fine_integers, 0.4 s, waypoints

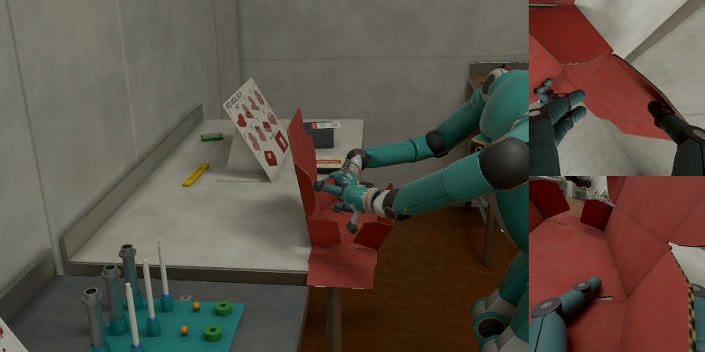R 558 -54 822, 33 91 -27, 92 -24 32, 46, tips 0 -28 145, 12 38 146, -12 32 146. L 541 192 953, 71 -67 -19, 63 49 61, 80, tips 0 49 146, 12 -48 147, -12 -48 147. Base. Camera 436 1627 1548, 17 -92 -35, -99 -16 -5
55790,-5383,82199,-15318,-15227,-14858,4650,0,-2845,14461,1152,3840,14649,-1151,3188,14619,54112,19220,95314,11563,13367,-665,7987,0,4904,14568,1152,-4806,14685,-1151,-4781,14651,0,0,0

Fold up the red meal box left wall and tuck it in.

55840,-5861,80423,-15540,-15587,-14766,4998,0,-3362,14500,1152,3280,14668,-1151,3149,14620,57257,21298,94599,12374,12623,-2009,8034,0,4860,14538,1152,-4830,14686,-1152,-4761,14649,6,-15,-5
